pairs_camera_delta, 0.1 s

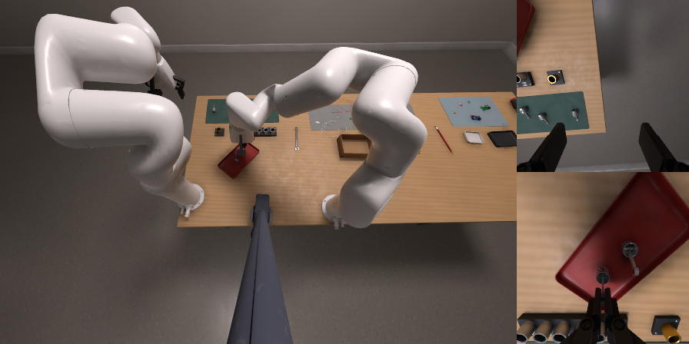R -72 -136 825, 0 37 93, -100 2 0, 4. L -370 -330 728, 0 37 93, -100 -7 3, 89. Camera 783, 0 -37 -93

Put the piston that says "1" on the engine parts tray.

R: position x=+0 y=+1 z=+2 rotation rx=+0.2 ry=-0.1 rz=+0.0 grip=+20 | L: position x=+0 y=+0 z=+0
